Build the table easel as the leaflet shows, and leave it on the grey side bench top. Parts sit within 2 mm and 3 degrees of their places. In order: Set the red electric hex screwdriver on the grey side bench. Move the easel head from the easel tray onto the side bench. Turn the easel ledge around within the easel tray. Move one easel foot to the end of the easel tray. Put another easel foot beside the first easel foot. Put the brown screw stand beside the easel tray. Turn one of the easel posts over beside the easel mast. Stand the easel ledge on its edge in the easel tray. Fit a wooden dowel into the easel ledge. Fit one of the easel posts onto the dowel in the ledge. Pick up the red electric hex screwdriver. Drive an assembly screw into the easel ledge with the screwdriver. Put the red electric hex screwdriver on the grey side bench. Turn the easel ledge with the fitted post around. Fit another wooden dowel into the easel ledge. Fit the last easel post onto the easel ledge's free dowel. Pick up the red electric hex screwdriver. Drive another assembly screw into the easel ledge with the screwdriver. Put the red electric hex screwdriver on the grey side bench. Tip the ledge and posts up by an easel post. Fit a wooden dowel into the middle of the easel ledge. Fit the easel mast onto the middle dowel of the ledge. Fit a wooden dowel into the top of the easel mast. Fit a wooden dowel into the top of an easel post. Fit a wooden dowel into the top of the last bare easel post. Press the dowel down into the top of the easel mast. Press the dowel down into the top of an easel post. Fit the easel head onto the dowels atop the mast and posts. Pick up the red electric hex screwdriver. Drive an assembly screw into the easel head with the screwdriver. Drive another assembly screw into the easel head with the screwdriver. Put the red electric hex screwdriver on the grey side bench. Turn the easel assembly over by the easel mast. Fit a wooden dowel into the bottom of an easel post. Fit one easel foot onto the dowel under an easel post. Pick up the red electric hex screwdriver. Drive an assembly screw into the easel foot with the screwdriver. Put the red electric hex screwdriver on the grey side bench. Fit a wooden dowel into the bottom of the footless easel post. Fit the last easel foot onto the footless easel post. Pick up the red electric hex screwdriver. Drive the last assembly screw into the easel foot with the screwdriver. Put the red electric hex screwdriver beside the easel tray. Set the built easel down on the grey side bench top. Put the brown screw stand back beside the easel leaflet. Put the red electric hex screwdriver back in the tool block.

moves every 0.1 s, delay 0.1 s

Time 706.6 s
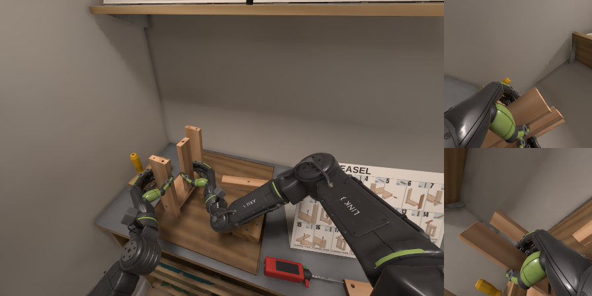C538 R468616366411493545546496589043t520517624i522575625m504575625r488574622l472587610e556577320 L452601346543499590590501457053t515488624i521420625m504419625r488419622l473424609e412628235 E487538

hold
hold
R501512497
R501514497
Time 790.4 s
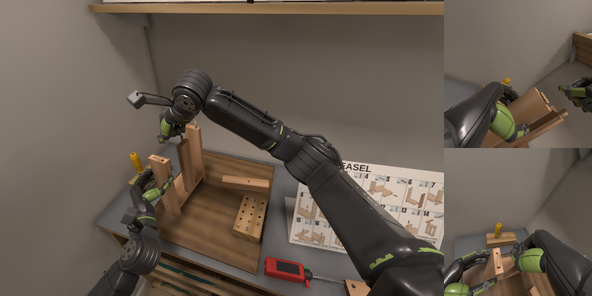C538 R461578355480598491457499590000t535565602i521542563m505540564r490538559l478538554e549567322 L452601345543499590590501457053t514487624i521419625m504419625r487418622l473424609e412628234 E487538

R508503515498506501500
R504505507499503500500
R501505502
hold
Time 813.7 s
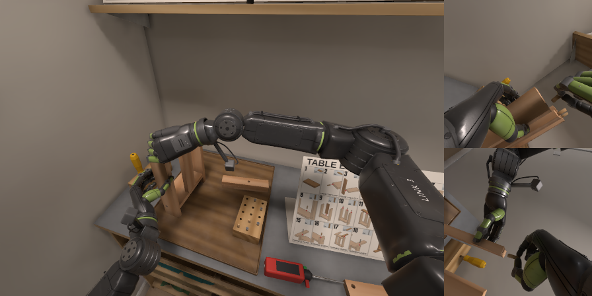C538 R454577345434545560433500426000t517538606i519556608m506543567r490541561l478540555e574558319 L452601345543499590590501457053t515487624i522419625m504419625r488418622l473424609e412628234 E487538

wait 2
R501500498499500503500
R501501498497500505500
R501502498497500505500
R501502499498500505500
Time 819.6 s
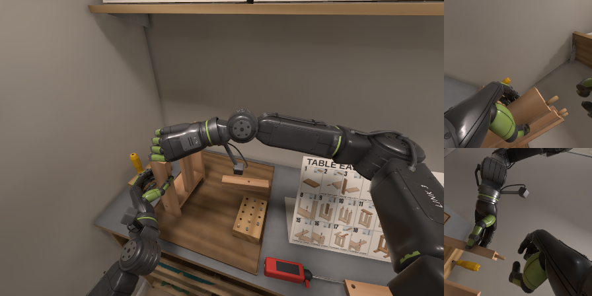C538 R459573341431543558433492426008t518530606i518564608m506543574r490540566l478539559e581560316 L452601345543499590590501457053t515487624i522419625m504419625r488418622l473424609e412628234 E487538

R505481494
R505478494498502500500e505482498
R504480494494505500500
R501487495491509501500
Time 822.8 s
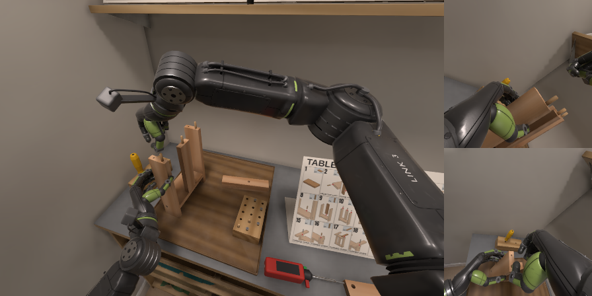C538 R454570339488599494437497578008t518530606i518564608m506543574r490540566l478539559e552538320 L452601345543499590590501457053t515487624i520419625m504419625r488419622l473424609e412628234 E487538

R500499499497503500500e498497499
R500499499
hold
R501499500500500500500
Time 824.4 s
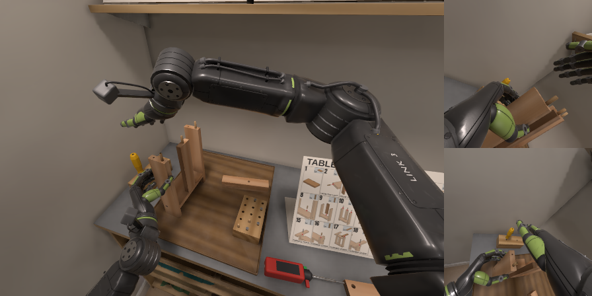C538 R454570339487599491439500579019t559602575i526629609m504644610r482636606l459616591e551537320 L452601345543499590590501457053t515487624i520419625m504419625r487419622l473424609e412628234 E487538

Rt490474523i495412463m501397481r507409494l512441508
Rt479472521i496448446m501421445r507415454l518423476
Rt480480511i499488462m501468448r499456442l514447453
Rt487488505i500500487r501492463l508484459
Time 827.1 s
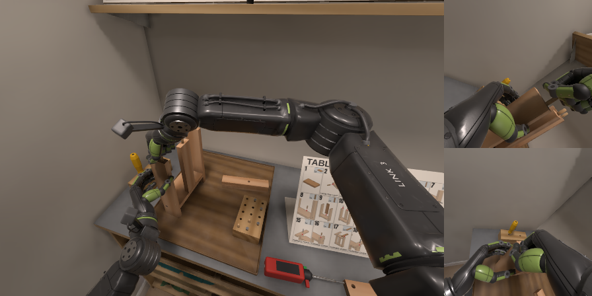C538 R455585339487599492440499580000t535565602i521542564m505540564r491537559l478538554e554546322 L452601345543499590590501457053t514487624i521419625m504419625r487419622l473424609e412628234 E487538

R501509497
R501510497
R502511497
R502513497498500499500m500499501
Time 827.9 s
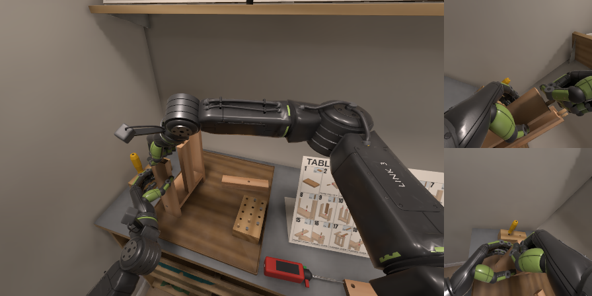C538 R455587340486599493440497580000t535565602i521542564m505540563r491537559l478538554e554546322 L452601345543499590590501457053t514487624i521419625m504419625r487419622l473424609e412628235 E487538

R502519496
R502520495
R502521495
R502522495
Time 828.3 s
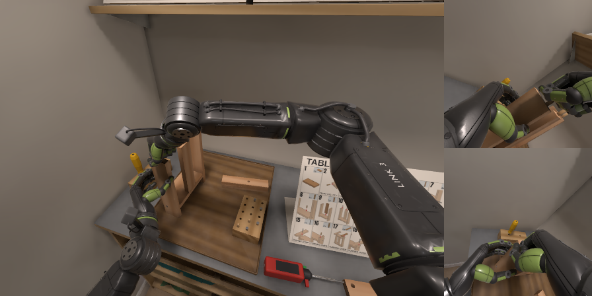C538 R455588340486599494440497580000t535565602i521542564m505540563r491537559l478538554e554547322 L452601346543499590590501457053t514488624i521420625m504419625r487419622l473424609e412628235 E487538

R503524495m500500503
R503525495
R503526495
R502527495
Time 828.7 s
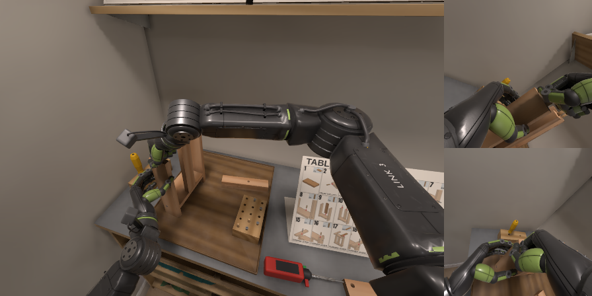C538 R455589340485599495440496580000t535565602i521542564m505540563r491537559l478538554e554548323 L452601346543499590590501457053t514488624i521420625m504419625r487419622l473424609e412628235 E487538

R502528496
R499500501500500500500m501500504 L499500501
hold
hold
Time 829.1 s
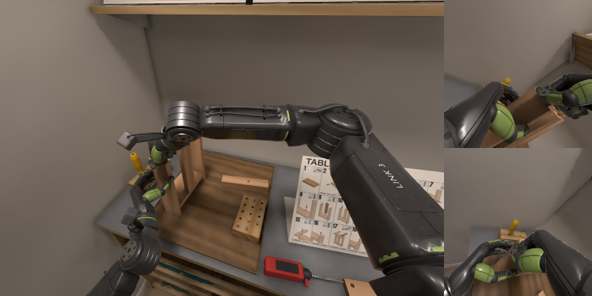C538 R455588340486599496440494580000t535565602i521542564m506540566r491537559l478538554e554548322 L452601346543499590590501457053t514488624i521420625m504419625r487419622l473424609e412628235 E487538

Rm500500498
R502500498m499500498
Rm499500498
L501500499
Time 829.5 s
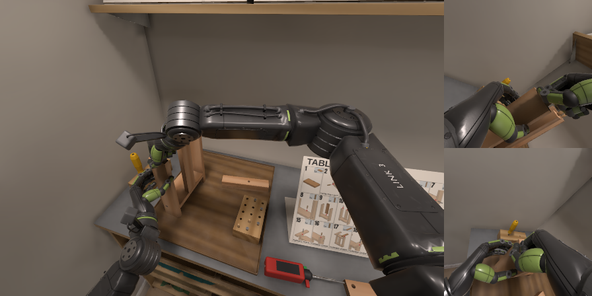C538 R455589339485599495440495580000t535565602i521542564m506540565r491537559l478538554e554548322 L452601345543499590590501457053t514488624i521420625m504419625r487419622l473424609e412628234 E487538

Rm500500499
R501496499
R501486499m500500499 Lt504447479i500530492
R502477503500501500500
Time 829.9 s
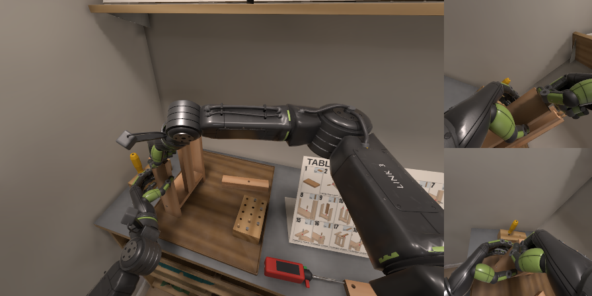C538 R455588339486599495440496580000t535565602i521542564m505540564r491537559l478538554e555547322 L452601345543499590590501457053t514488624i521420625m504419625r487419622l473424609e412628234 E487538

R505475510499504501500
R509479518497507502500m500500501
R513486526496510502500
R514494531496512502500e506497499
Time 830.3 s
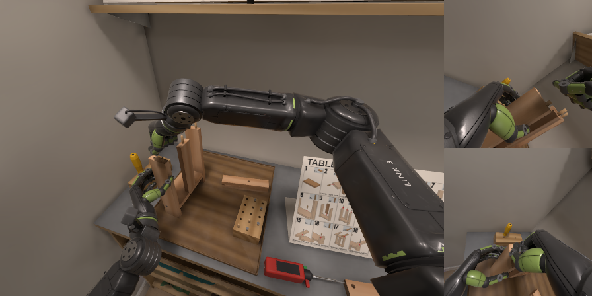C538 R458579345483598493446497584000t535565602i521542564m505540564r491537559l478538554e556544321 L452601345543499590590501457053t514488624i522420625m504419625r488419622l473424609e412628234 E487538

R514496532497512503500
R513498528497510503500
R511502521498508502500
R507504513499506501500
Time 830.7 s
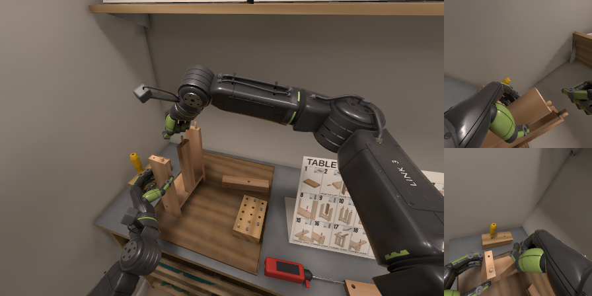C538 R463578358478597491461500592000t535565602i521542564m505540564r491537559l478538554e558544321 L452601345543499590590501457053t514488624i522420625m504419625r488419622l473424609e412628234 E487538

R503505506
R501505501
R501502499500500500500
hold
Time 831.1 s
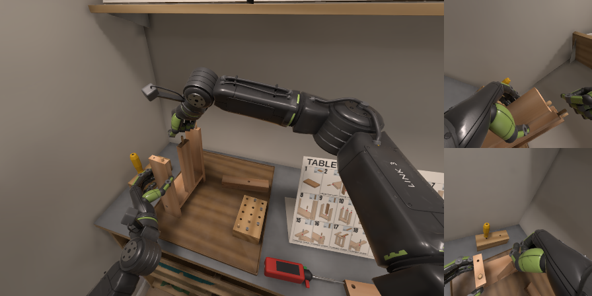C538 R464580361477597491464501593000t535565602i521542564m505540564r491537559l478538554e558546321 L452601345543499590590501457053t514488624i522420625m504419625r488419622l473424609e412628234 E487538

hold
hold
hold
hold
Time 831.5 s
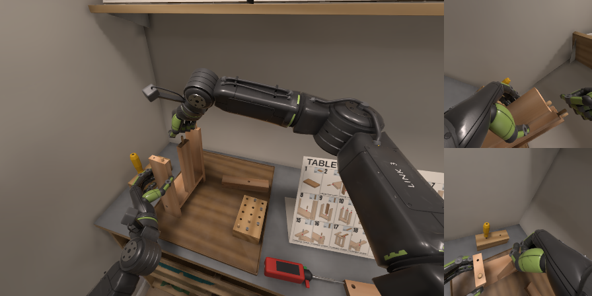C538 R464580361477597491464501593000t535565602i521542564m505540564r491537559l478538554e558546321 L452601345543499590590501457053t514488624i522420625m504419625r488419622l473424609e412628234 E487538

hold
R500504498
R500509498
R500509498501500500500
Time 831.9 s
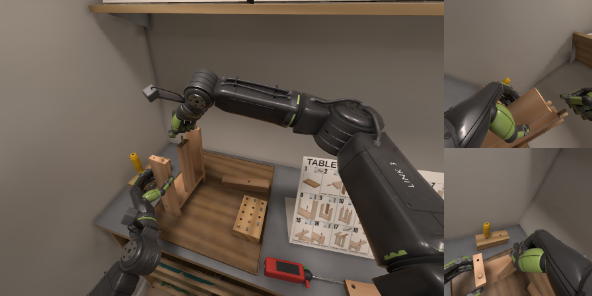C538 R464582361477597491464501593000t535565602i521542564m505540564r491537559l478538554e558547321 L452601345543499590590501457053t514488624i522420625m504419625r488419622l473424609e412628234 E487538

R500505498
hold
hold
hold
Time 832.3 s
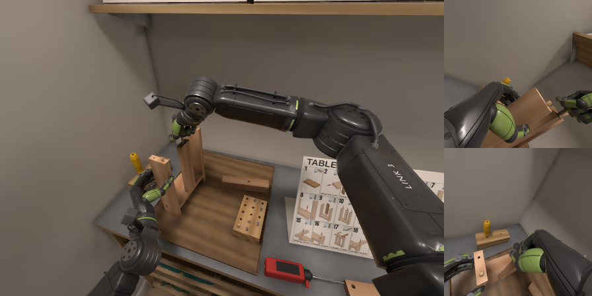C538 R464584360477597491464500593000t535565602i521542564m505540564r491537559l478538554e558548321 L452601345543499590590501457053t514488624i522420625m504419625r488419622l473424609e412628234 E487538

Lt505447479m500517495
hold
R501499499
R501501499
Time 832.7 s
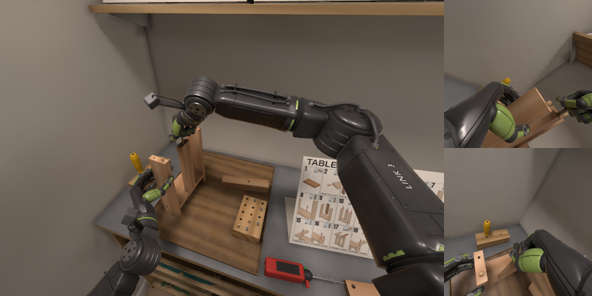C538 R464584360477597491464500593000t535565602i521542564m505540564r491537559l478538554e559548321 L452601345543499590590501457053t515488624i522420625m504419625r488419622l473424609e412628234 E487538

R501503499
R501504498
R500506498
R500507498
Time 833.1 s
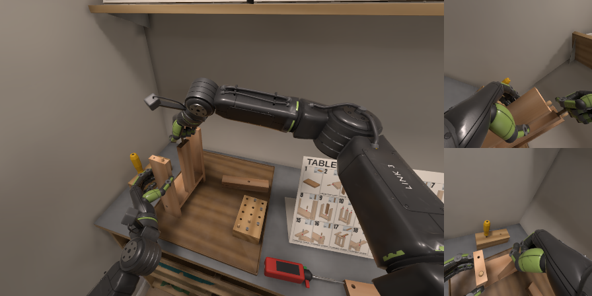C538 R464585361477597492464499593000t535565602i521542564m505540564r491537559l478538554e559548321 L452601345543499590590501457053t515488624i522420625m504419625r488419622l473424609e412628234 E487538

R500508498
R501509497
R501510497
R500512497
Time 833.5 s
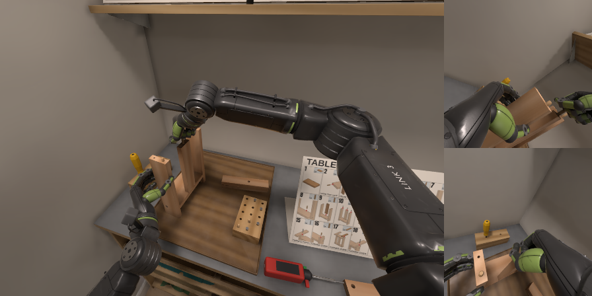C538 R464586361477597493464498593000t535565602i521542564m505540563r491537559l478538554e559549322 L452601345543499590590501457053t515488624i522420625m504419625r488419622l473424609e412628235 E487538

R500513497
R500514496
R501515496
R501516496m501500502
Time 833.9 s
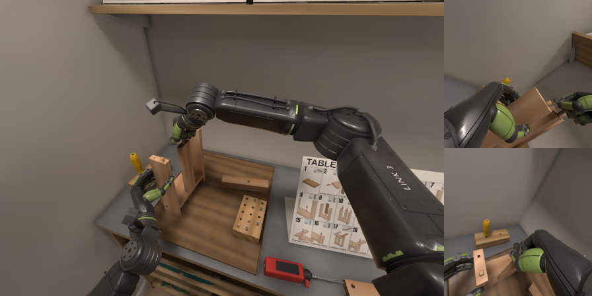C538 R464586361477597494464498593000t535565602i521542564m505540563r491537559l478538554e559550322 L452601345543499590590501457053t515488624i522420625m504419625r488419622l473424609e412628235 E487538

R500518496
R500519496
R501520495
R501521495m500499503
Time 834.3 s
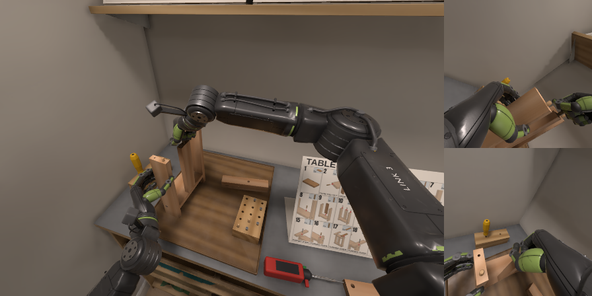C538 R464587361476597494464497593000t535565602i521542564m506540562r491537559l478538554e559550322 L452601346543499590590501457053t515488624i522420625m504419625r488419622l473424609e412628235 E487538

R501522495
R501524495m499499503
R501525495
R501526495e499508501
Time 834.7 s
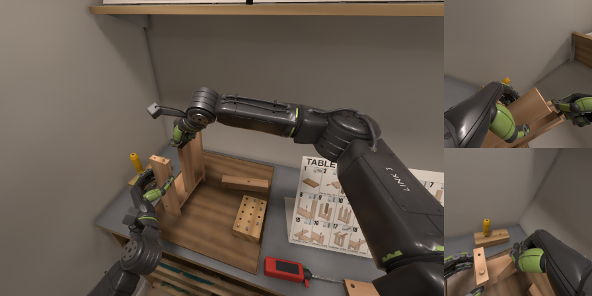C538 R464588361476597495464496593000t535565602i521542564m505540563r491537559l478538554e559551322 L452601346543499590590501457053t515488624i522420625m504419625r488419622l473424609e412628235 E487538

R501527494m500500504
R501528494
R501530494
R499500501500500500500 L499500501
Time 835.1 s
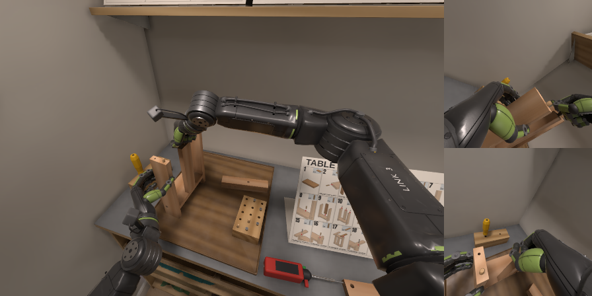C538 R464589361476597496464495593000t535565602i521542564m505540563r491537559l478538554e560551322 L452602346543499590590501457053t515488624i522420625m504419625r488419622l473424609e412628235 E487538

hold
hold
Rm500500499
Rm500500498
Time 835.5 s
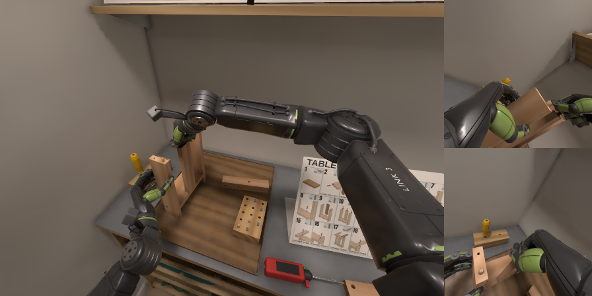C538 R464589361476597496464495593000t535565602i521542564m505540566r491537559l478538554e560551322 L452602345543499590590501457053t515488624i522420625m504419625r488419622l473424609e413628234 E487538

hold
Rm500501498
R501500498
R501497498m501500499
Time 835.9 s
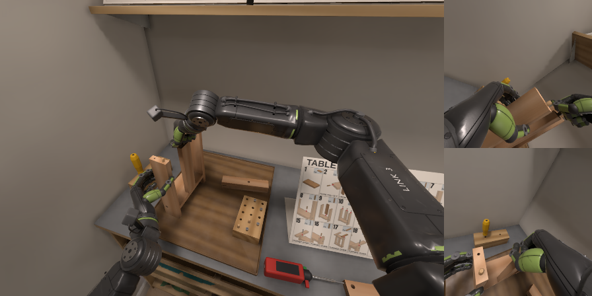C538 R464589361476597496464495593000t535565602i521542564m505541564r491537559l478538554e560551321 L452602345543499590590501457053t515488624i522420625m504419625r488419622l473424609e412628234 E487538

R501488499
R501478500
R501469501m500500501
R503471506
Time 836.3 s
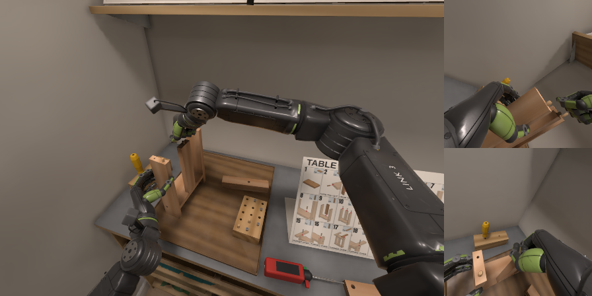C538 R465581361476597496464495593000t535565602i521542564m506540563r491537559l478538554e560547321 L452602345543499590590501457053t515488624i522420625m504419625r488419622l473424609e412628234 E487538

R507483517499500500500
R511495526498500499500e497498500
R513500530498500499500e497500500
R513501530498500500500e495502501
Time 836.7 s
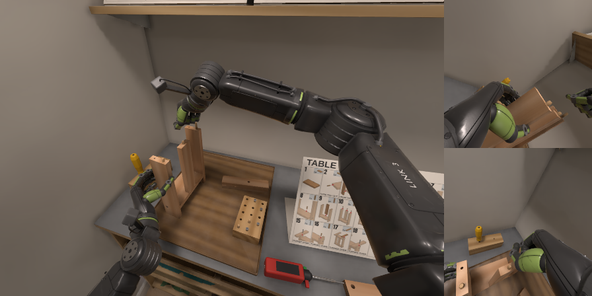C538 R468577371477597493464498593000t535565602i521542564m506540564r491537559l478538554e558546321 L452602345543499590590501457053t515488624i522420625m504419625r488419622l473424609e412628234 E487538

R512502527
R510503524499501500500
R508506516
R505507509500500500500
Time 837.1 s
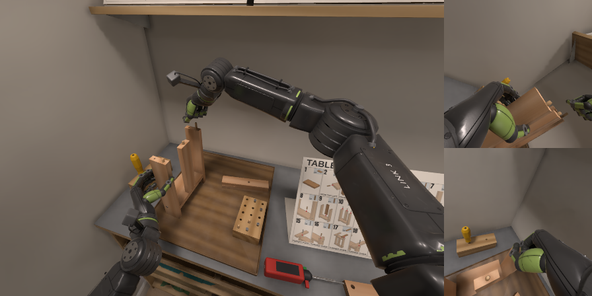C538 R473579382477597491465500593000t535565602i521542564m506540564r491537559l478538554e556548321 L452602345543499590590501457053t515488624i522420625m504419625r488419622l473424609e412628234 E487538

R502506503
R500503500
R500501499
hold
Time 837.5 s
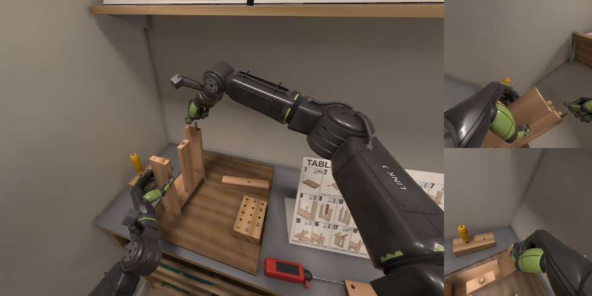C538 R473581383477597491464500593000t535565602i521542564m506540564r491537559l478538554e556549322 L452602345543499590590501457053t515488624i522420625m504419625r488419622l473424609e412628234 E487538

hold
R501499499
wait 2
R500503499
R499507499500500499500
R499507500
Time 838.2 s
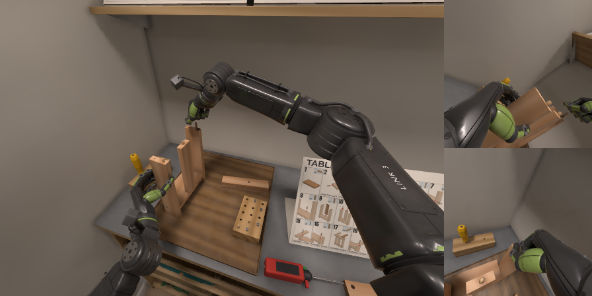C538 R473583383477597491464500593000t535565602i521542564m506540564r491537559l478538554e556550322 L452602345543499590590501457053t515488624i522420625m504419625r488419622l473424609e412628234 E487538

R500504500
R501502499
R501500499
hold
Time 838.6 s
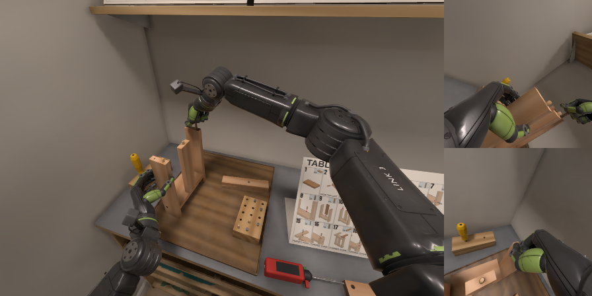C538 R473585383478597491464501593000t535565602i521542564m506540564r491537559l478538554e556550322 L452602345543499590590501457053t515488624i522420625m504419625r488419622l473424609e412628234 E487538

hold
hold
R500501499
R501503498
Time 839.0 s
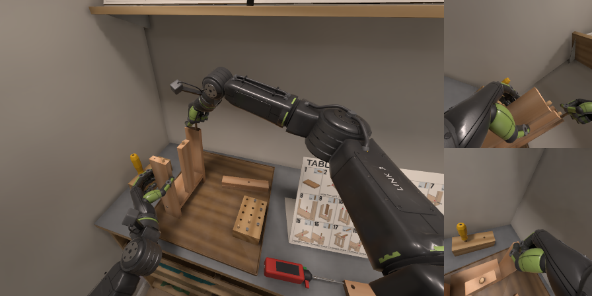C538 R473585383478597491464501593000t535565602i521542564m506540564r491537559l478538554e556551322 L452602345543499590590501457053t515488624i522420625m504419625r488419622l473424609e412628234 E487538

R501504498
R501506498m499500500
R500507498
R500508497
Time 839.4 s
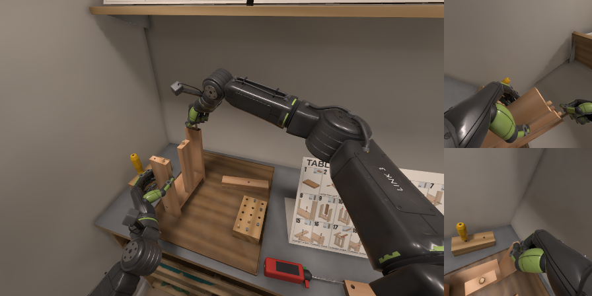C538 R473586383478597492464500593000t535565602i521542564m505540564r491537559l478538554e556551322 L452602345543499590590501457053t515488624i522420625m504419625r488419622l473424609e412628234 E487538

R500509497
R500511497
R500512497
R500513497
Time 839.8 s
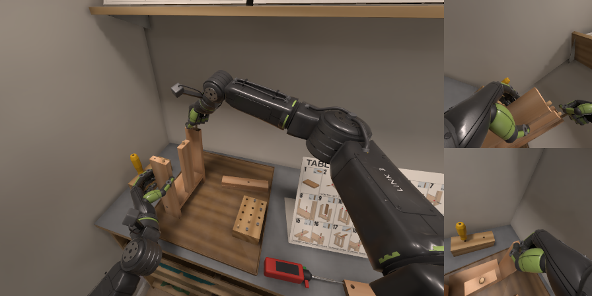C538 R473586383477597492465499593000t535565602i521542564m505541563r491537559l478538554e556552322 L452602345543499590590501457053t515488624i522420625m504419625r488419622l473424609e412628234 E487538

R500514496m501499501
R500515496
R500517496
R500518496
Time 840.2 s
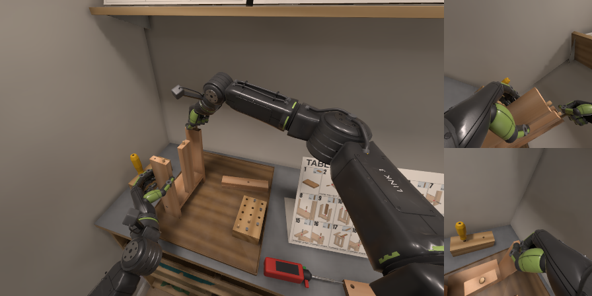C538 R473587384477597493464498593000t535565602i521542564m506540563r491537559l478538554e557552322 L452602346543499590590501457053t515488624i522420625m504419625r488419622l473424609e412628235 E487538

R501519495
R501521495
R501522495m500500501
R501523495
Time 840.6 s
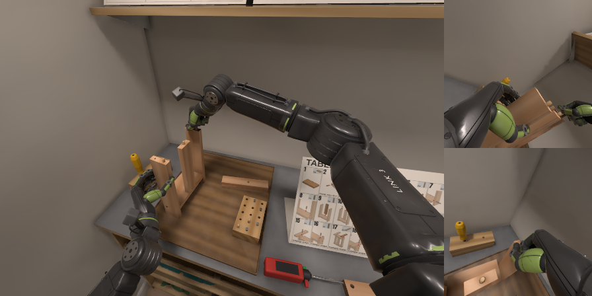C538 R473588384477597494464497593000t535565602i521542564m506540563r491537559l478538554e557553323 L452602346543499590590501457053t515488624i522420625m504419625r488419622l473424609e412628235 E487538

R501525495
R501526494
R501527494
R501528494
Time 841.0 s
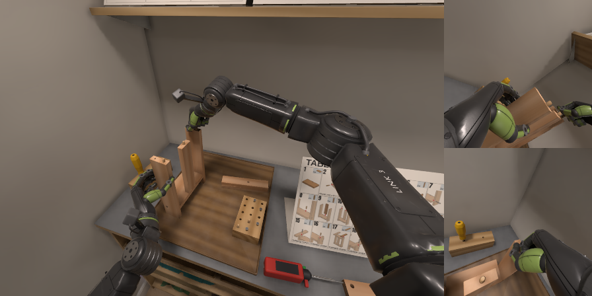C538 R473589384477597495464496593000t535565602i521542564m506540563r491537559l478538554e557554323 L452602346543499590590502457053t515488624i522420625m504419625r488419622l473424609e412628235 E487538

R501530494
R501531494m500499502
R501532494e501511501
R499500501500500500500 L499500501500500500500
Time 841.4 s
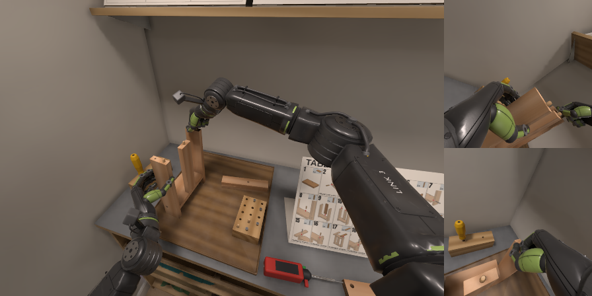C538 R473589384476597496464496593000t535565602i521542564m505540563r491537559l478538554e558554323 L452602346543499590590502457053t515488624i522420625m504419625r488419622l473424609e412628235 E487538

Rm500499502
hold
Rm500500499
Rm500501499
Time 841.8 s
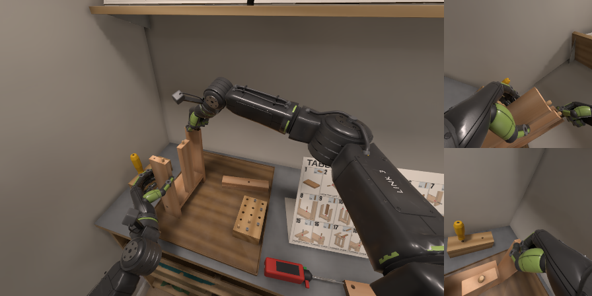C538 R473589384477597496464495593000t535565602i521542564m505539565r491537559l478538554e558553322 L452602345543499590590501457053t515488624i522420625m504419625r488419622l473424609e412628234 E487538

hold
hold
hold
hold
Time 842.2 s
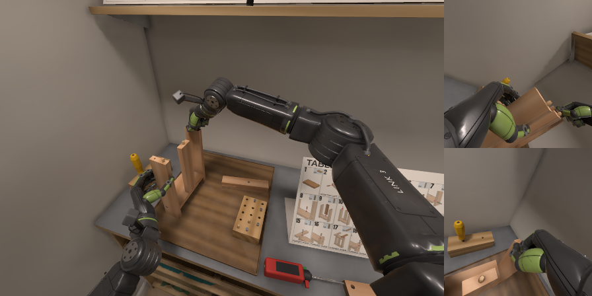C538 R473589384476597496464496593000t535565602i521542564m505540564r491537559l478538554e558554322 L452602345543499590590502457053t515488624i522420625m504419625r488419622l473424609e412628234 E487538

Rm500500499
R501499498
R501491499
R501481499
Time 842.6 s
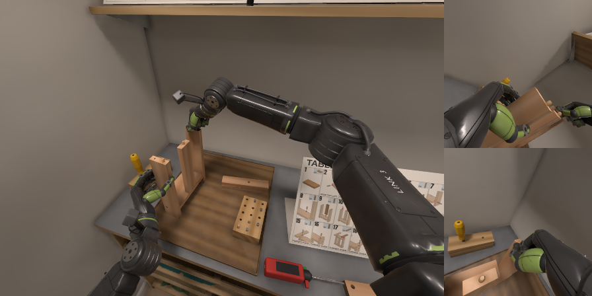C538 R473589383477597495464496593000t535565602i521542564m505541564r491537559l478538554e558553322 L452602345543499590590502457053t515488624i522420625m504419625r488419622l473424609e412628234 E487538

R503471496500502499500
R509467491500504498500m500500501
R520472483500508496500
R530481474499512494500
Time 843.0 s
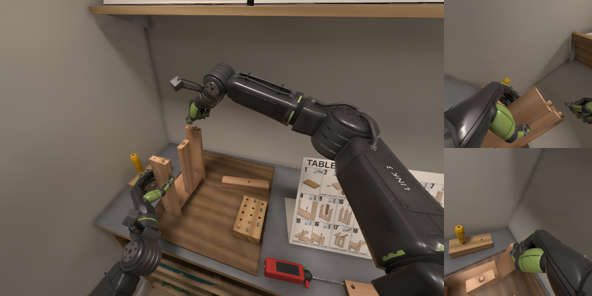C538 R476577381478598496468497595000t535565602i521542564m505540564r491537559l478538554e561546321 L453602345543499590590502457053t515488624i522420625m504419625r488419622l473424609e413628234 E487538

R533488472499514493500
R530491474499513493500e518485494
R523494480499510494500e512487495
R516495485499507496500
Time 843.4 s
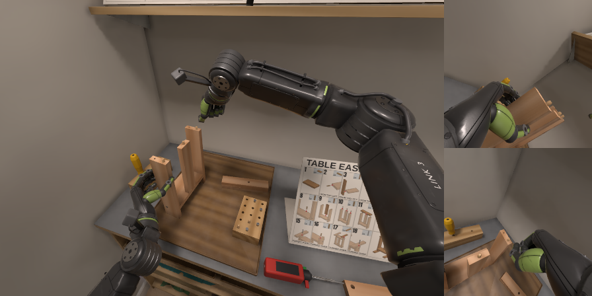C538 R489573370487599499487499599000t535565602i521542564m505541564r491537559l478538554e570541318 L452602345543499590590502457053t515488624i522420625m504419625r488419622l473424609e412628234 E487538

R510497490499504497500
R506498494499502498500
R503498496
hold
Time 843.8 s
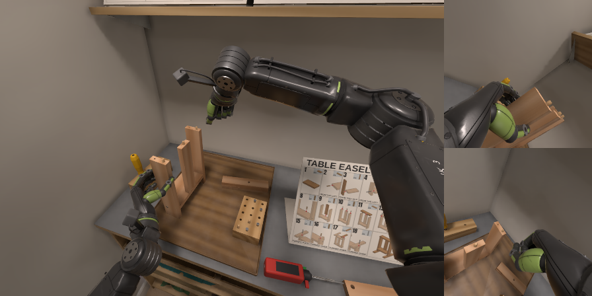C538 R493572366491600499493501600000t535565602i521542564m505541564r491537559l478538554e572539317 L452602345543499590590502457053t515488624i522420625m504419625r488419622l473424609e412628234 E487538

hold
hold
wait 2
L499500499 B499500498
L497500500500499500500 B498501496
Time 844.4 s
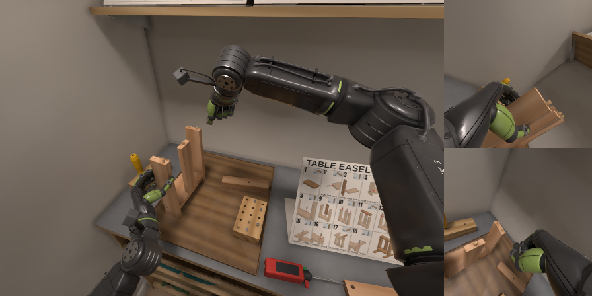C538 R493572366491600498493501600000t535565602i521542564m505541564r491537559l478538554e572539317 L452602345543499590590502457053t515488624i522420625m504419625r488419622l473424609e412628234 E487538

L496500500500498500500 B497501494
L494500500 B496501491
R501499499500501500500 L492500500500498500500 B496502489
L490500500499497500500 B495503487
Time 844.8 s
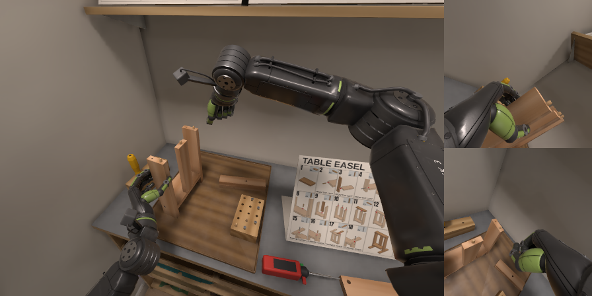C538 R493572366491600498493501600000t535565602i521542564m505541564r491537559l478538554e572539317 L449602346541499591591502459053t515488624i522420625m504419625r488419622l473424609e411628233 E487538

L488500501499497499500 B493503485
R499499499 L487500500500497499500 B492503484
L487500500500496500500 B492503482
L486500500500496500500 B492503480
